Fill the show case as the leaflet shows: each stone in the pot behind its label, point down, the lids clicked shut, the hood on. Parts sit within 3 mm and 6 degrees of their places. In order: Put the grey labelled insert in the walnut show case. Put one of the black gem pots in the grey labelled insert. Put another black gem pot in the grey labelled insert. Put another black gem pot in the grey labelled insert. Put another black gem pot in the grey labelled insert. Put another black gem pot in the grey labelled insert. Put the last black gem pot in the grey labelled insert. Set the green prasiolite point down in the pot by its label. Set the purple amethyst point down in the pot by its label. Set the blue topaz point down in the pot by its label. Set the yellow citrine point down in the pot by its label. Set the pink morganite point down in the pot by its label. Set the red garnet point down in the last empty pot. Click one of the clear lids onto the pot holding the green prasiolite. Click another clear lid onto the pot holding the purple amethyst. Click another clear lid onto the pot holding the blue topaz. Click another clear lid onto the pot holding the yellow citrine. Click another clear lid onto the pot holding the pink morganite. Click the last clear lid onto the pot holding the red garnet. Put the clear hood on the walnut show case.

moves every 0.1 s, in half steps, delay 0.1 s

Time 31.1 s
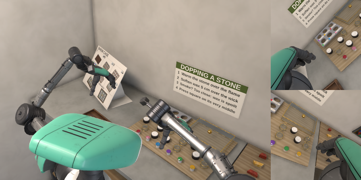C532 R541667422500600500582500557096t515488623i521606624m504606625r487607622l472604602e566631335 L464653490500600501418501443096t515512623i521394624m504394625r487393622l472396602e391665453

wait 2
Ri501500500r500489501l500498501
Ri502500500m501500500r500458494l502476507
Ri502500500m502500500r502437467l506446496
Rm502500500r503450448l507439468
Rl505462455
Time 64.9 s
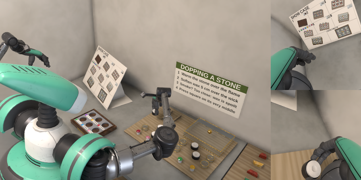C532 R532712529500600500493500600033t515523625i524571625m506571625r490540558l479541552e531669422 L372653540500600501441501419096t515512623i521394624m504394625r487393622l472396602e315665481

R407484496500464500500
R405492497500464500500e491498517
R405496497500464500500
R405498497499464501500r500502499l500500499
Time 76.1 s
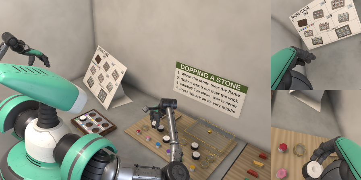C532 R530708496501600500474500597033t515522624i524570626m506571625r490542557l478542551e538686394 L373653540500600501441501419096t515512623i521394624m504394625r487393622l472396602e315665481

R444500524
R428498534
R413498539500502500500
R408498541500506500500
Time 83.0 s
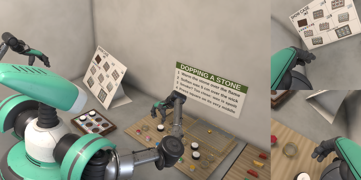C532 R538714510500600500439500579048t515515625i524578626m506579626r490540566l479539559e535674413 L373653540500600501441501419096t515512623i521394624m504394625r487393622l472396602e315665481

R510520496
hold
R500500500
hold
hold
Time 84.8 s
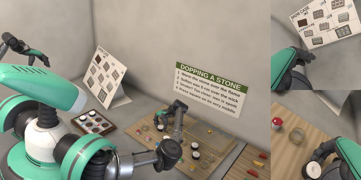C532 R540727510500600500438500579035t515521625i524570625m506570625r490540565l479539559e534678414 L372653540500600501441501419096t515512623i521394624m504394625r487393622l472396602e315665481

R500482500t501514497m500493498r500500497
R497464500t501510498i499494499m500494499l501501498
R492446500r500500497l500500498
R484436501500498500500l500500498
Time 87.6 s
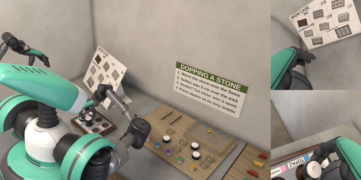C532 R439716515501600500401501517034t515522624i524570625m506571625r490543556l478542551e506678444 L373653540500600501441501419096t515512623i521394624m504394625r487393622l472396602e315665481

hold
R501508499
R502518496
R502524496
R500524497
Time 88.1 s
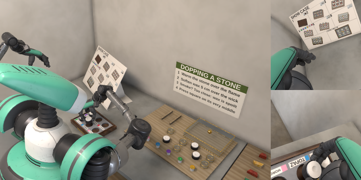C532 R439718515500600500401501517034t515522625i524570625m506571625r490543556l478542551e506679444 L372653540500600501441501419096t515512623i521394624m504394625r487393622l472396602e315665481

R500524497
R499522499
R500514500
hold
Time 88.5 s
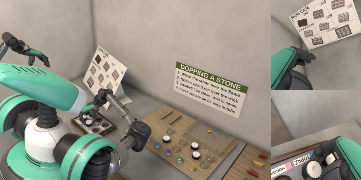C532 R439724514501600500401501517034t515522625i524570625m506571625r490543556l478542551e506681443 L372653540500600501441501419096t515512623i521394624m504394625r487393622l472396602e315665481

hold
Rt501509498m500495499
R500496500t500504500i500498500m500498500
Rt500499500i500501500m500501500
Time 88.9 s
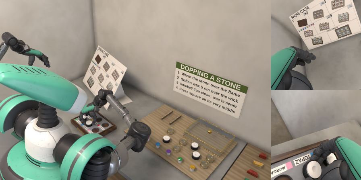C532 R439724514501600500401501517034t516521624i524570625m506571625r490543556l478542551e506682443 L372653540500600501441501419096t515512623i521394624m504394625r487393622l472396602e315665481

Rt500499500i500501500
Rt500499500i500502500m500502500
Rt500498500i500502500m500502500
Rt500496500i500504500m500504500
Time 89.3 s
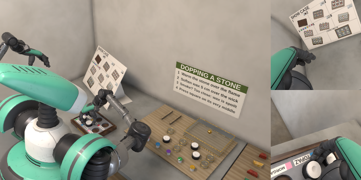C532 R439724514501600500401501517038t515519625i525572626m506573626r490543556l478542551e506681443 L372653540500600501441501419096t515512623i521394624m504394625r487393622l472396602e315665481

Rt500497500i500504500r500499502l500499501
Rt500501500i499501500m500500499r500499504l500499504
R500486500t500498500i499504500m500503500r500498507l500499503
R501468499l501499505e507480502
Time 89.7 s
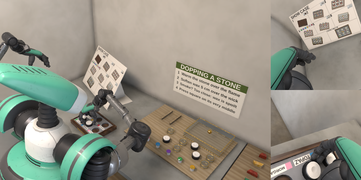C532 R439724514501600500401501517043t515517625i524575626m506575625r490542559l478541553e506681443 L372653540500600501441501419096t515512623i521394624m504394625r487393622l472396602e315665481

R506456497r500500502
R514454495r500500502l500500503
R539460489500502500500r500500502l500500502
R566468483500504500500
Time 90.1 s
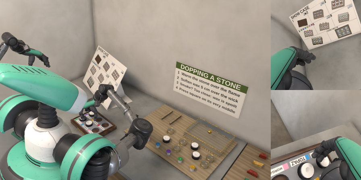C532 R441715514501600500401501517049t515515625i524579626m507578626r490541563l478540557e508677443 L372653540500600501441501419096t515512623i521394624m504394625r487393622l472396602e315665481

R586478478499504501500r500500502
R596486477499504501500l501500501e556496454
R602494475500506500500e555496450
R602496475500506500500e549500447
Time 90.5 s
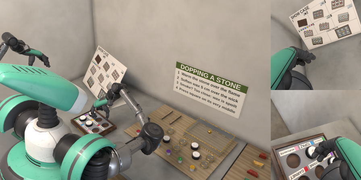C532 R460711509500600500402500521049t515515625i524579626m507578626r490541565l479540559e519676435 L373653540500600501441501419096t515512623i521394624m504394625r487393622l472396602e315665481

R600498473500506500500l500499501e543500447
R600502473499506499500e539500451
R602500475499506499500e535500452
R602500475497506500500e530498453
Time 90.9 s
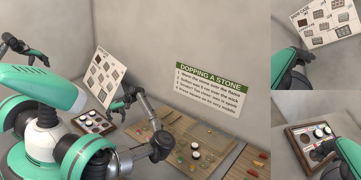C532 R482710503500600501403500525049t515515625i524579626m507578626r490541566l479539560e529676424 L372653540500600501441501419096t515512623i521394624m504394625r487393622l472396602e315665481

R602500475499506501500e526496454
R602500475500506500500e523496457
R602500475499506499500e519494461
R600500473499506499500e516494467
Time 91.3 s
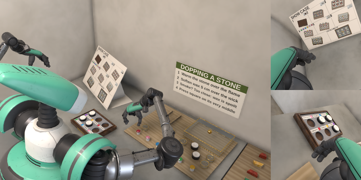C532 R504711498500600501405500530049t515515625i524579626m507578626r490541566l478539560e535676414 L372653540500600501441501419096t515512623i521394624m504394625r487393622l472396602e315665481

R602500475500506500500e513492469
R602502475500506500500
R602504475499506499500
R600508473499506499500
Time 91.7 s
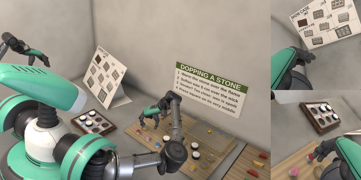C532 R526711492500600501406499534049t515515625i524579626m507578626r490541566l478539560e538674407 L372653540500600501441501419096t515512623i521394624m504394625r487393622l472396602e315665481

R590512477499506499500
R577520481
R553526487
R527528494
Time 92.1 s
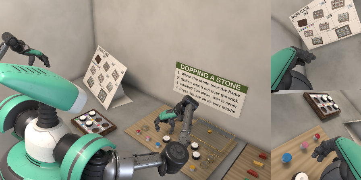C532 R544714487500600500407500537049t515515625i524579626m507578626r490541566l478539560e538674406 L373653540500600501441501419096t515512623i521394624m504394625r487393622l472396602e315665481

R509520498
R501508499
hold
hold
R501510501
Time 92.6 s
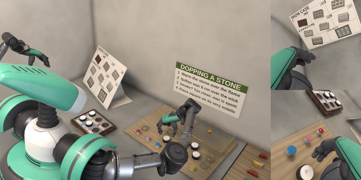C532 R546718487500600500407500537049t515515625i524579626m507578626r490541566l478539560e538675406 L372653540500600501441501419096t515512623i521394624m504394625r487393622l472396602e315665481

R500520503
R500530503
R500532503t500503500i500497500m500497500e499506499
R500530500t500505500i500495500m500495500
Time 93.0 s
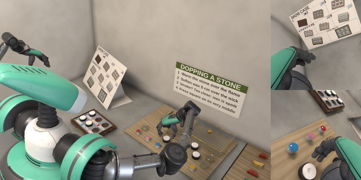C532 R546723487500600500407500537049t515515625i524579626m507578626r490541566l478539560e537677407 L372653540500600501441501419096t515512623i521394624m504394625r487393622l472396602e315665481

R501522499503500500500t500505500i500494500m500495500
R500512500t500505500i500494500m500495500
Rt500505500i500494500m500495500
R500500500t500505500i500494500m500494500
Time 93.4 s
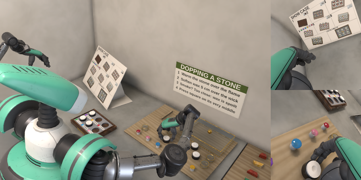C532 R546727487500600501407500537037t515520625i524572626m506572626r490541566l478539560e537678406 L373653540500600501441501419096t515512623i521394624m504394625r487393622l472396602e315665481

Rt500503499i500498499m500499499
Rt500509498i500496499m500497499r500500499l501501498
Rt501515497i499494499m500495498r500500497l501500497
Rt501516497i499493499m499493498l501500497
Ri499491498m499492498r500500497l501500497
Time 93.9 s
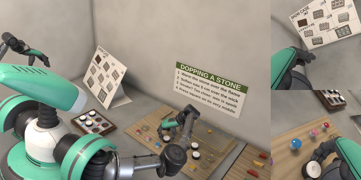C532 R546727487500600501407500537034t515522624i524571626m507571625r490541564l479539558e537678406 L373653540500600501441501419096t515512623i521394624m504394625r487393622l472396602e315665481

R500488500t501515497r500500497
R500470500l500500498
R496452501r500500497l500500498
R486440505
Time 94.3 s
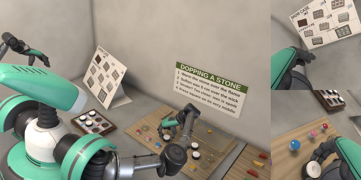C532 R546724487500600501407500537033t515522625i524570626m506570625r490540561l479539555e538677406 L373653540500600501441501419096t515512623i521394624m504394625r487393622l472396602e315665481

R467438514r500501497l500501498
R442448523497496500500
R421462532497494500500e493488520
R406476537500494500500r500501498l500501498e492494521
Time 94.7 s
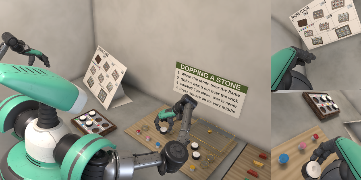C532 R539712490500600500407500536033t515522625i524570626m506570625r490541558l479540553e538674407 L373653540500600501441501419096t515512623i521394624m504394625r487393622l472396602e315665481

R401488539501494501500e489500526
R398494539501492501500
R398496539500492500500r499502499l500501500
R401500539500494500500
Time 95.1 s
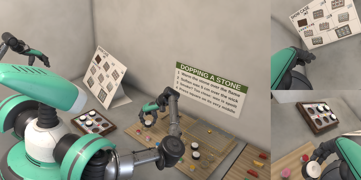C532 R519709499501600500405500531033t515522625i524570626m506570625r490542556l478541551e535673414 L372653540500600501441501419096t515512623i521394624m504394625r487393622l472396602e315665481

R401500539500494500500
R398500539500494500500e469498550
R398500539500492500500e465494551
R401498539501492501500e461498552
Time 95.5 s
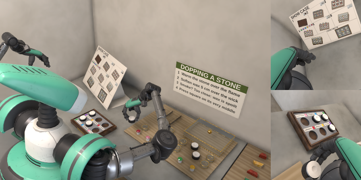C532 R497709507501600500404501527033t515522625i524570626m506570625r489543556l478542551e529674424 L372653540500600501441501419096t515512623i521394624m504394625r487393622l472396602e315665481

R401500539501494501500e455498552
R401500539501494501500
R399502538500494500500
R399508538500494500500
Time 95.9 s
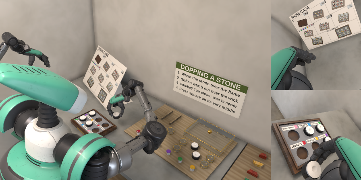C532 R475709516500600500402500521033t515522625i524570626m506570625r489543556l478542551e519673435 L373653540500600501441501419096t515512623i521394624m504394625r487393622l472396602e315665481

R406514537501494501500
R419522533503496500500e443496538
R442528523501498499500e461490525
R467528511e481490512
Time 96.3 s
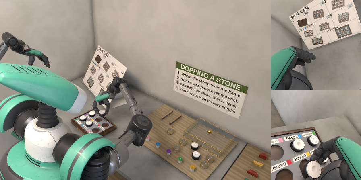C532 R455712524500600499402500517033t515522625i524570626m506570625r489543556l478542551e506673446 L372653540500600501441501419096t515512623i521394624m504394625r487393622l472396602e315665481

R487524504e496494504
R499512501501500501500
hold
hold
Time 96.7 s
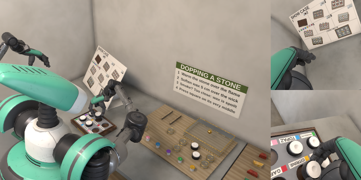C532 R451717526501600499401501517033t515522625i524570626m506570625r489543556l478542551e503671448 L372653540500600501441501419096t515512623i521394624m504394625r487393622l472396602e315665481

hold
R501512499e503500497
R503526497e504498499
R503532497e503502497
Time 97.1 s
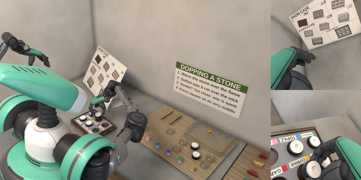C532 R451719526500600500401500517033t515522625i524570626m506570625r489543556l478542551e503671447 L372653540500600501441501419096t515512623i521394624m504394625r487393622l472396602e315665481

R501528499
R500518500
hold
hold
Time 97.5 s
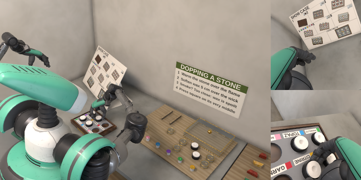C532 R451724526500600500401500517033t515522625i524570626m506570625r489543556l478542551e503673447 L372653540500600501441501419096t515512623i521394624m504394625r487393622l472396602e315665481

hold
hold
Rt502516497i498491498m501493498
R501498499
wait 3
Rt501508499i499495499m500497499
